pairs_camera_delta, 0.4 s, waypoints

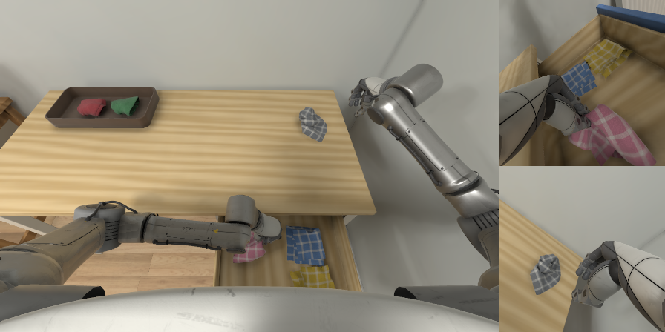R 355 -194 705, 0 40 91, 0 -91 40, 28, tips 15 29 134, 25 73 136, 7 73 135, -11 73 131. L 49 258 739, -17 55 82, -99 -9 -14, 0, tips 16 -38 135, 26 -51 135, 6 -54 136, -11 -51 132. Base. Head 0 56. Camera 1520, 0 -56 -83

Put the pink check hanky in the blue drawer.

R: position x=+0 y=+0 z=+0 rotation rx=+0.1 ry=-0.3 rz=+0.0 grip=-1 thumb thumb_x=+0 thumb_y=+0 thumb_z=+0 index index_x=+0 index_y=+0 index_z=+1 ring ring_x=+0 ring_y=+0 ring_z=+1 | L: position x=+18 y=+9 z=+14 rotation rx=+0.1 ry=+2.6 rz=-1.7 grip=+1 thumb thumb_x=+2 thumb_y=-18 thumb_z=-6 index index_x=-3 index_y=+8 index_z=-3 middle middle_x=+0 middle_y=+5 middle_z=-3 ring ring_x=+0 ring_y=+0 ring_z=+0 | base forward=+0 left=+0 turn_left=+0.0 | head pan=-0.2 tilt=+0.0
